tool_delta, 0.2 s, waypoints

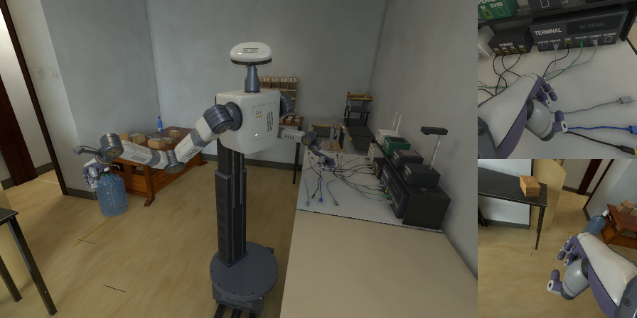R -608 477 851, -21 94 -26, -77 0 63, 11, tips 17 28 106, 17 66 108, 7 43 74, -10 40 66, -21 39 59. L 515 619 1274, -2 91 -42, -100 -6 -8, 11, tips 17 -29 106, 18 -65 108, 6 -44 74, -10 -40 66, -21 -39 59. Base. Camera 719, 0 39 92, 100 1 0

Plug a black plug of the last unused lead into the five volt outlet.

R500500500500500500501t500500500i500500500m500500500r500500500l500500500 L522535516493501518501t500501500m500500500r500500500l500500500
